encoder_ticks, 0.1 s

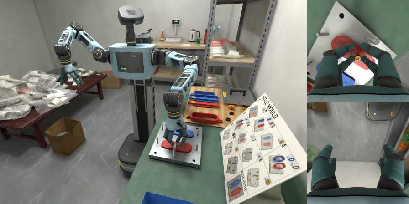R joints 25 132 -22 135 -56 71 112, 303 -360 197, 0 0 -100, 0 100 0, 112, tips 19 -66 131, 19 66 131, -19 66 131, -19 -66 131. L joints 94 49 -106 68 -92 72 -36, 603 386 67, 17 11 -98, 56 -83 0, 12, tips 19 14 131, 19 -14 131, -19 -14 131, -19 15 131. Torso joints 683. Base. Camera 1185 431 603, -85 -22 -48, -23 97 -3
2333,3552,1803,3583,1416,2856,3319,112,19,-66,131,19,66,131,-19,66,131,-19,-66,131,3119,2607,842,2821,999,2865,1644,12,19,14,131,19,-14,131,-19,-14,131,-19,15,131,683,0,0,2048

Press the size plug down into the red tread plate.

2333,3552,1803,3583,1415,2856,3319,112,19,-66,131,19,66,131,-19,66,131,-19,-66,131,3120,2608,842,2822,999,2865,1644,5,19,10,131,19,-10,131,-19,-10,131,-19,11,131,683,0,0,2048
